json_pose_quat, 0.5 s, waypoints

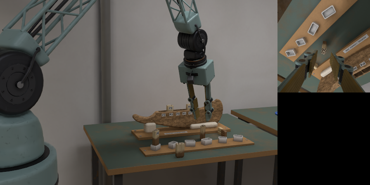R 782 470 120, 27 21 -94, -60 80 0, 40. Base. Camera 88 -853 516, 29 93 -20, 96 -30 1
{"arm": {"position": [0.782, 0.470, 0.120], "rotation": [0.164, -0.314, 0.933, 0.055], "gripper": 0.040}, "base": [0.000, 0.000, 0.000]}

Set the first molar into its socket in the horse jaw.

{"arm": {"position": [0.791, 0.477, 0.076], "rotation": [0.165, -0.314, 0.933, 0.055]}}
